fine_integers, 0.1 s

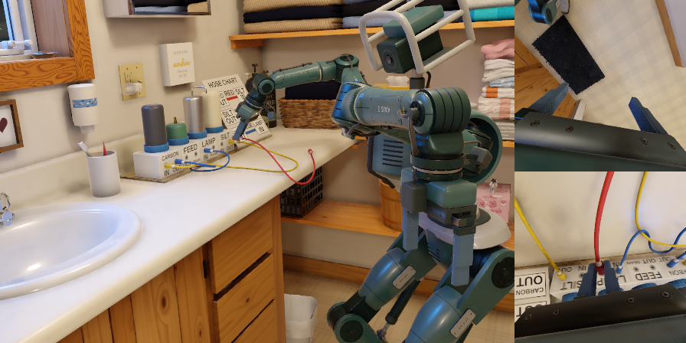R 386 -565 95, 42 -27 -86, 55 84 1, 14. L 355 579 122, 0 0 -100, 0 100 0, 110. Base. Camera 747 1157 442, -23 -94 -26, -97 25 -5
38583,-56519,9545,7540,25185,-1928,1443,35464,57932,12247,13,31392,9,11000,0,0,0

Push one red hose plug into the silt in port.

39055,-60624,6943,9382,24626,-2549,31,35466,57946,12251,11,31396,10,11000,8,-7,-1
